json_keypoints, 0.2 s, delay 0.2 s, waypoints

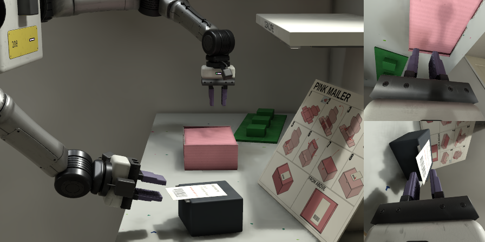R 501 -378 91, 91 34 -25, 24 9 97, 24. L 591 208 162, 0 0 -100, -99 -13 0, 24. Base. Camera 691 -1551 502, -11 97 -22, 99 12 0
{"right": {"points": [392.1, -418.7, 121.0, 495.9, -380.5, 69.4, 506.2, -376.4, 112.0]}, "left": {"points": [591.0, 207.7, 281.9, 569.0, 204.7, 161.9, 612.6, 210.3, 161.8]}, "base": [0.0, 0.0, 0.000]}

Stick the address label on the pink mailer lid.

{"right": {"points": [416.0, -409.7, 115.9, 519.5, -372.3, 63.2, 530.4, -368.3, 105.7]}, "left": {"points": [591.6, 207.6, 281.4, 569.5, 204.6, 161.5, 613.2, 210.1, 161.4]}, "base": [-0.4, -0.1, 0.000]}
